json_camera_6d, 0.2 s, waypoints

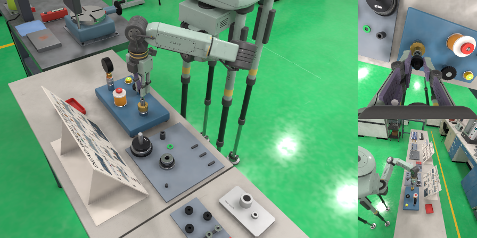R -141 -115 1171, -2 72 70, -80 -43 42, 22. Base. Camera 908, 2 -72 -70
{"arm": {"position": [-0.141, -0.115, 1.171], "rotation": [-0.605, 0.546, -0.579, -0.796, -0.435, 0.422], "gripper": 0.022}, "base": [0.000, 0.000, 0.000]}

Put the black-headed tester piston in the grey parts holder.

{"arm": {"position": [-0.109, -0.087, 1.146], "rotation": [-0.606, 0.547, -0.578, -0.795, -0.434, 0.422], "gripper": 0.014}, "base": [-0.001, 0.000, 0.000]}
